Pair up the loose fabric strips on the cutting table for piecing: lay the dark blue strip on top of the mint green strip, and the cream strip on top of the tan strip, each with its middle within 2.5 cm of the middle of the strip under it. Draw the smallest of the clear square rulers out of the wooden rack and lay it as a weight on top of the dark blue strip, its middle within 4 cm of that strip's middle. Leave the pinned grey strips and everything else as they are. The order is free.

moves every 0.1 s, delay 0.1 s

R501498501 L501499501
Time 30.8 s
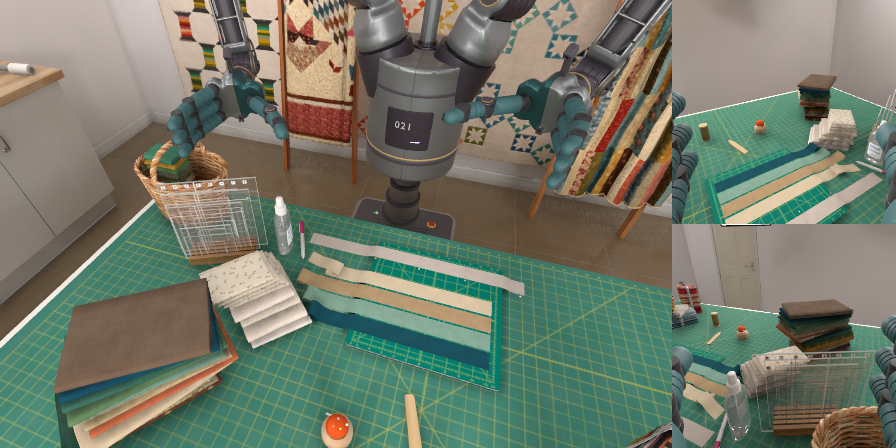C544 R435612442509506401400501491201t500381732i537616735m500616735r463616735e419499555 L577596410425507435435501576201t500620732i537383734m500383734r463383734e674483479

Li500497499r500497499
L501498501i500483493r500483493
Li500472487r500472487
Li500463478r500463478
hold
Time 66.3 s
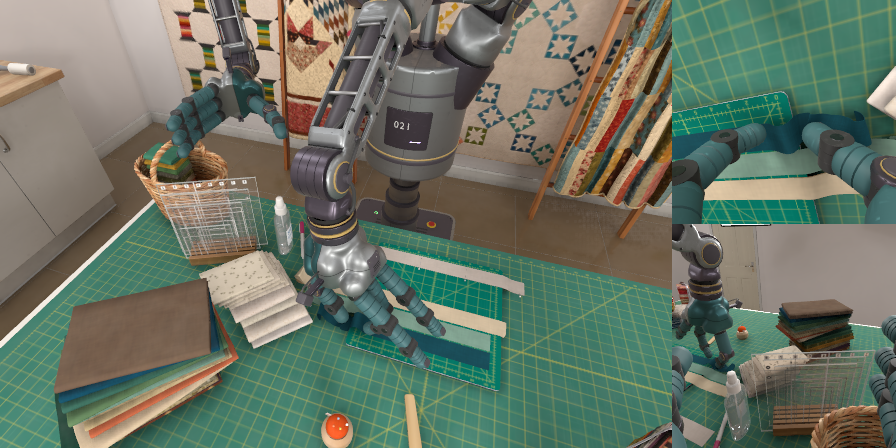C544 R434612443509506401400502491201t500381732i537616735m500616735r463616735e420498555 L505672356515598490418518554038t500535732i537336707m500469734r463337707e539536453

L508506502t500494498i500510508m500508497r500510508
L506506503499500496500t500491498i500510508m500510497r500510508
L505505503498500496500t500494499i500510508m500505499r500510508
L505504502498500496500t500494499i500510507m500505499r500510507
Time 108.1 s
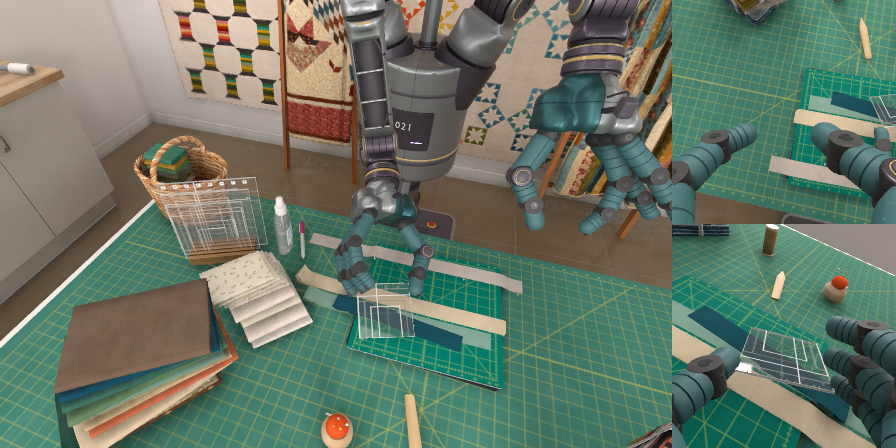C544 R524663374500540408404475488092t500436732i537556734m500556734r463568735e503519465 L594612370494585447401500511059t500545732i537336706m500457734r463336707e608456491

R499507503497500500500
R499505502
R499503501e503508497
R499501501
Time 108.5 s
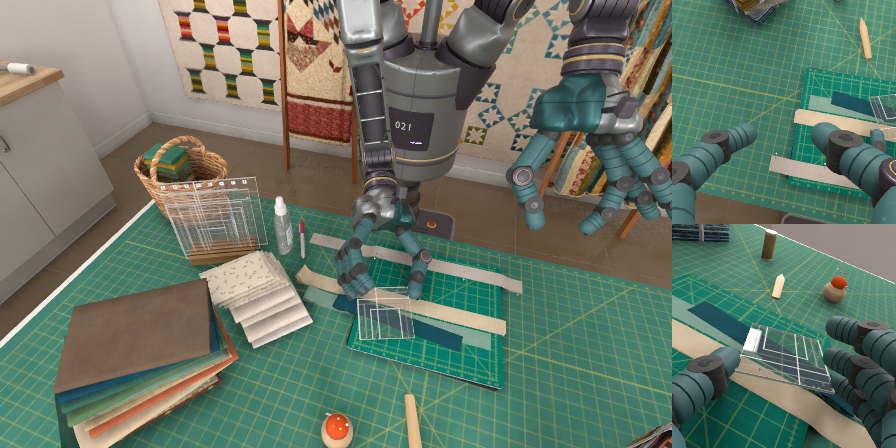C544 R524667375500534406404474490092t500436732i537556734m500556734r463568735e504528462 L594612370494585447401500511059t500545732i537336706m500457734r463336707e608456491

hold
hold
hold
hold
hold
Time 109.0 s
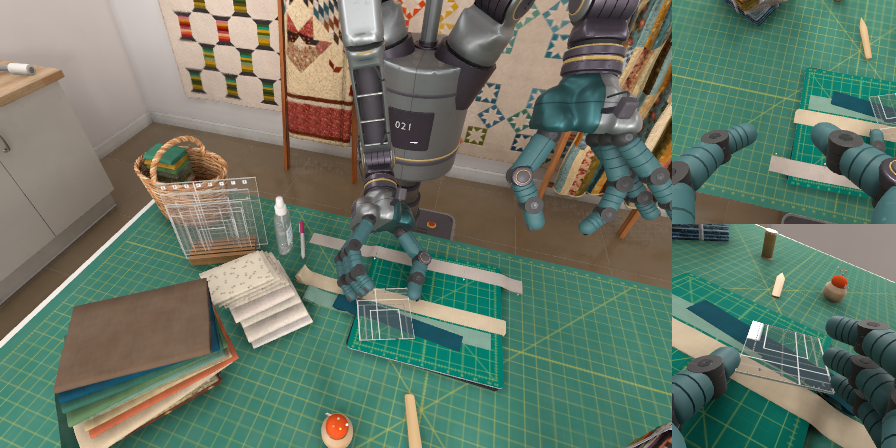C544 R524668375500535406404474490092t500436732i537556734m500556734r463568735e504528462 L594612370494585447401500511059t500545732i537336706m500457734r463336707e608456491

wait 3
R499498502t500504500r500493500
Rt500499500r500499500
Ri500501500m500501500r500501500
Rt500498500i500502500m500502500r500502500
Rt500498500i500503500m500503500r500502500
Rt500497500i500504500m500504500r500503500
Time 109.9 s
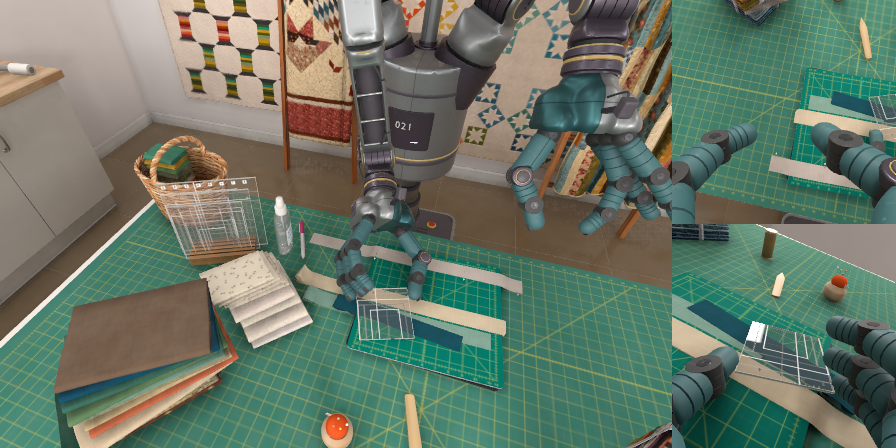C544 R524668375500535406404474490094t500434732i537557734m500557734r463570735e504528462 L594612370494585447401500511059t500545732i537336706m500457734r463336707e608456491

Rt500492500i500513500m500513500r500508500
Rt500493500r500506500
Rt500495500r500502500
Rr500498500
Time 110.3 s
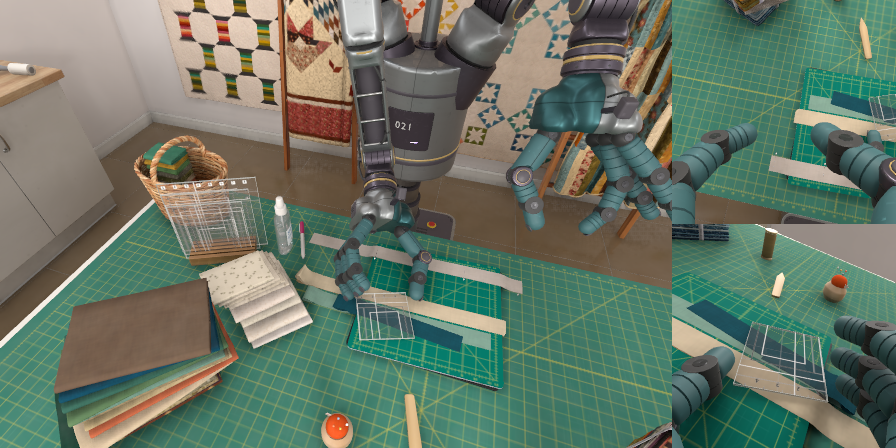C544 R524668375500535406404474490111t500428732i537568734m500568734r463576735e504528462 L594612370494585447401500511059t500545732i537336706m500457734r463336707e608456491

R500497501t500495500i500506500m500506500r500502500
R500494502t500491500i500510500m500510500r500507499
R499490503r500505499
R499485504i500505500m500505500r500502500
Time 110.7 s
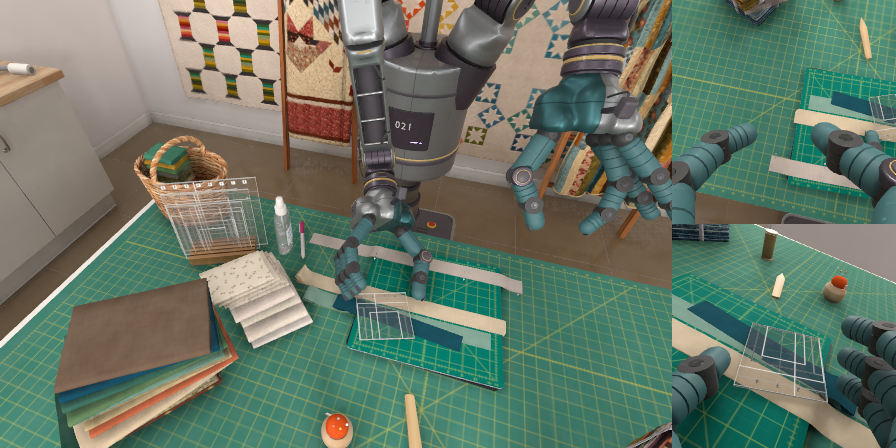C544 R524667375500535406404474490127t500422732i537577734m500577734r463580735e504526463 L594613370494585447401500511059t500545732i537336706m500457734r463336707e608456491

R499478504502500500500
R499473505504500500500
R499468506508500500500t500499500
R499464508512500500500e499441530
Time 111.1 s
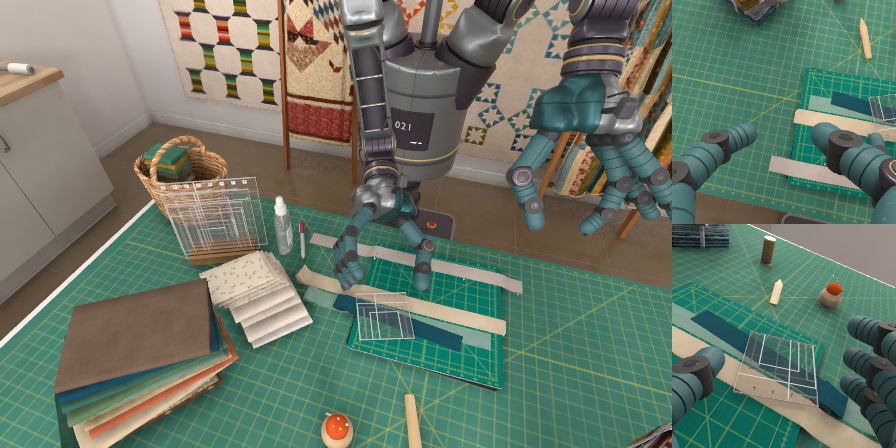C544 R524658377500539408404475489132t500418732i537580734m500579734r463580735e502512468 L594613370494585447401500511059t500545732i537336706m500457734r463336707e608456491

R498461508515500500500e501434538
R498459509517500500500
R498458509518500501500
R498459510519501501500
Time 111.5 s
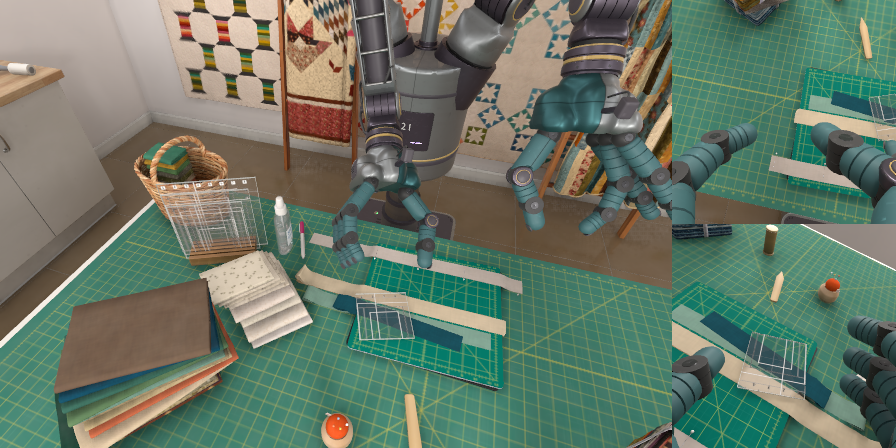C544 R524645380501555416404477484133t500418732i537580734m500580734r463580735e502491481 L594612370494585447401500511059t500545732i537336706m500457734r463336707e608456491

R499461509518501501500
R500464507515500500500
R501471506512500500500
R500480504508501501500
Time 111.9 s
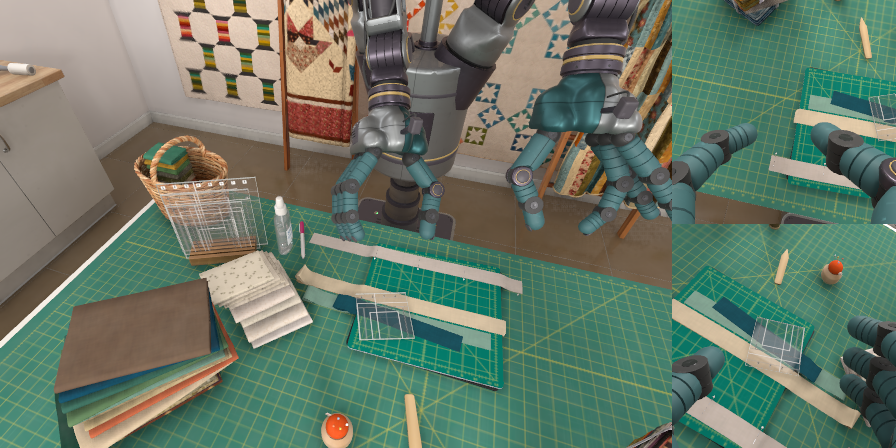C544 R523628385502575434404483478133t500418732i537580734m500580734r463580735e510468503 L594612370494585448401500511059t500545732i537336706m500457734r463336707e608456491

R500488502504501501500
hold
hold
hold
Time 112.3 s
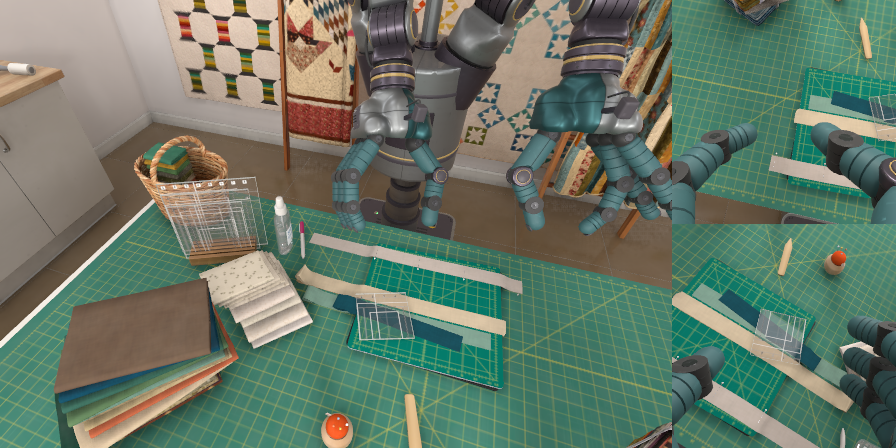C544 R524625386501579439404484477133t500418732i537580734m500580734r463580735e515466505 L594612370494585447401500511059t500545732i537336706m500457734r463336707e608456491

hold
hold
hold
hold
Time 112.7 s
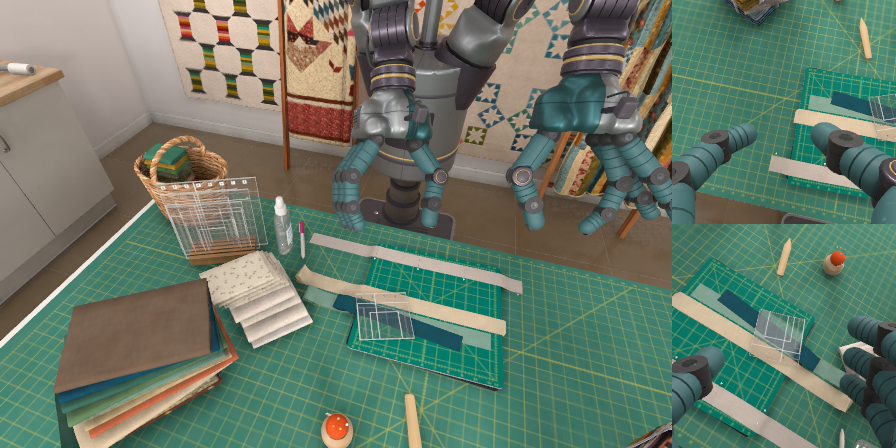C544 R524625386501579439404483478133t500418732i537580734m500580734r463580735e516466505 L594612370494585447401500511059t500545732i537336706m500457734r463336707e608456491

hold
hold
hold
hold
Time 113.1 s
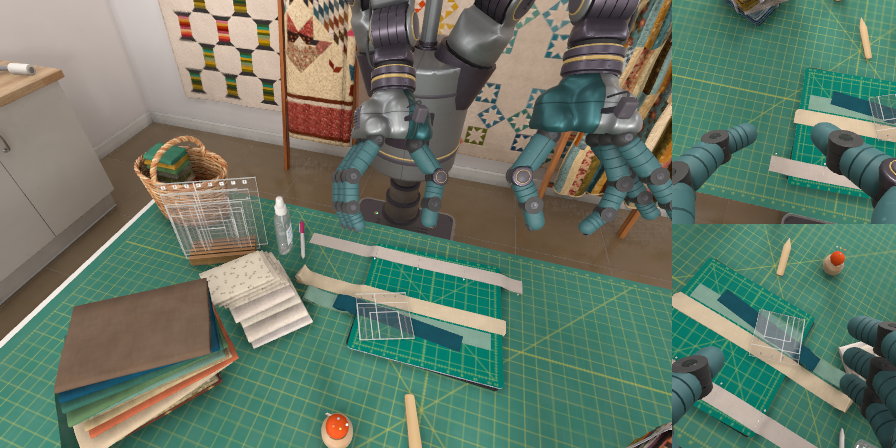C544 R524625386501579439404483478133t500418732i537580734m500580734r463580735e516466505 L594612370494585447401500511059t500545732i537336706m500457734r463336707e608456491

hold
hold
hold
hold
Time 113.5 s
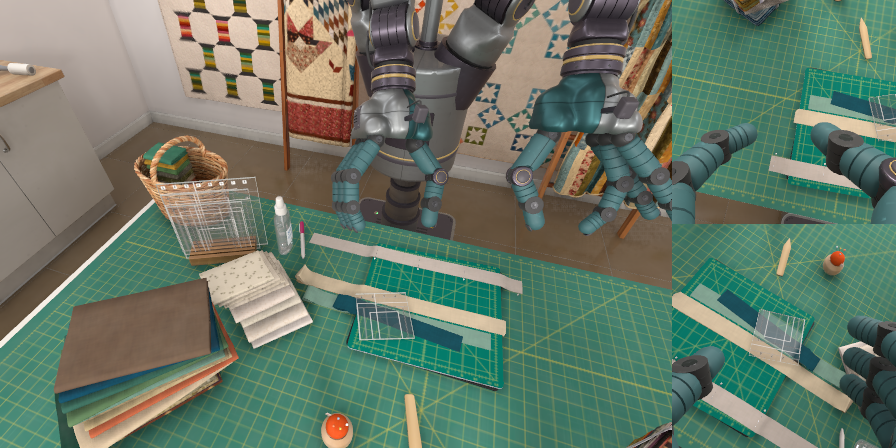C544 R524625386501579439404483478133t500418732i537580734m500580734r463580735e516466505 L594612370494585447401500511059t500545732i537336706m500457734r463336707e608456491

done
